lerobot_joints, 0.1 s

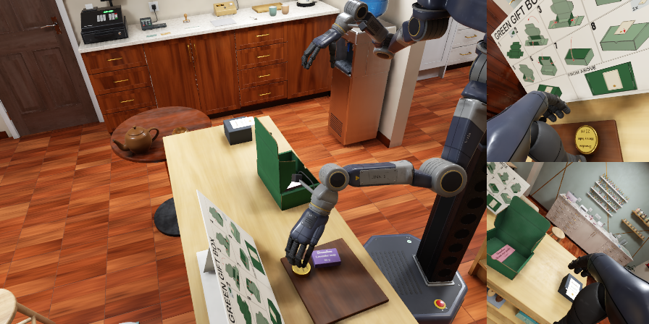R joints 79 60 -59 122 68 -83 7, 440 -271 373, 17 6 -98, 93 34 18, 96, tips 15 -12 123, 21 106 124, 4 106 125, -12 107 122, -28 104 102. L joints 38 38 -38 62 -3 -66 46, 598 410 100, 0 0 -100, -70 -72 0, 71, tips 15 -4 125, 21 -90 125, 4 -90 125, -12 -90 122, -28 -92 108. Torso joints 760. Base. Camera 709 1067 914, 4 -80 -60, -100 0 -7
{"right_j1.pos": 78.5, "right_j2.pos": 60.1, "right_j3.pos": -59.3, "right_j4.pos": 121.6, "right_j5.pos": 68.4, "right_j6.pos": -82.9, "right_j7.pos": 7.3, "right_grip.pos": 100, "right_thumb_x.pos": 15.4, "right_thumb_y.pos": -12.0, "right_thumb_z.pos": 123.1, "right_index_x.pos": 21.2, "right_index_y.pos": 105.8, "right_index_z.pos": 124.0, "right_middle_x.pos": 4.0, "right_middle_y.pos": 106.1, "right_middle_z.pos": 124.8, "right_ring_x.pos": -12.5, "right_ring_y.pos": 106.8, "right_ring_z.pos": 121.5, "right_little_x.pos": -27.7, "right_little_y.pos": 104.1, "right_little_z.pos": 102.4, "left_j1.pos": 37.7, "left_j2.pos": 37.7, "left_j3.pos": -38.3, "left_j4.pos": 62.1, "left_j5.pos": -3.3, "left_j6.pos": -65.8, "left_j7.pos": 46.2, "left_grip.pos": 74, "left_thumb_x.pos": 14.9, "left_thumb_y.pos": -4.0, "left_thumb_z.pos": 124.6, "left_index_x.pos": 21.3, "left_index_y.pos": -89.6, "left_index_z.pos": 125.4, "left_middle_x.pos": 4.2, "left_middle_y.pos": -89.9, "left_middle_z.pos": 125.2, "left_ring_x.pos": -12.4, "left_ring_y.pos": -90.3, "left_ring_z.pos": 121.7, "left_little_x.pos": -27.5, "left_little_y.pos": -91.6, "left_little_z.pos": 108.4, "t1.pos": 759.8, "forward.pos": 0.0, "left.pos": 0.0, "turn_left.pos": 0.0}

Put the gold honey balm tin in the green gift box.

{"right_j1.pos": 78.4, "right_j2.pos": 60.2, "right_j3.pos": -59.3, "right_j4.pos": 121.5, "right_j5.pos": 68.4, "right_j6.pos": -82.9, "right_j7.pos": 7.3, "right_grip.pos": 100, "right_thumb_x.pos": 15.0, "right_thumb_y.pos": -11.5, "right_thumb_z.pos": 123.0, "right_index_x.pos": 21.2, "right_index_y.pos": 105.8, "right_index_z.pos": 124.0, "right_middle_x.pos": 4.2, "right_middle_y.pos": 106.7, "right_middle_z.pos": 125.0, "right_ring_x.pos": -12.5, "right_ring_y.pos": 106.9, "right_ring_z.pos": 121.3, "right_little_x.pos": -27.6, "right_little_y.pos": 104.2, "right_little_z.pos": 102.8, "left_j1.pos": 37.5, "left_j2.pos": 37.3, "left_j3.pos": -38.3, "left_j4.pos": 60.6, "left_j5.pos": -3.7, "left_j6.pos": -64.0, "left_j7.pos": 46.6, "left_grip.pos": 74, "left_thumb_x.pos": 15.0, "left_thumb_y.pos": -3.4, "left_thumb_z.pos": 124.6, "left_index_x.pos": 21.2, "left_index_y.pos": -89.7, "left_index_z.pos": 125.4, "left_middle_x.pos": 4.2, "left_middle_y.pos": -90.1, "left_middle_z.pos": 125.2, "left_ring_x.pos": -12.4, "left_ring_y.pos": -90.4, "left_ring_z.pos": 121.7, "left_little_x.pos": -27.6, "left_little_y.pos": -91.8, "left_little_z.pos": 108.3, "t1.pos": 759.8, "forward.pos": 0.0, "left.pos": -0.2, "turn_left.pos": 0.0}
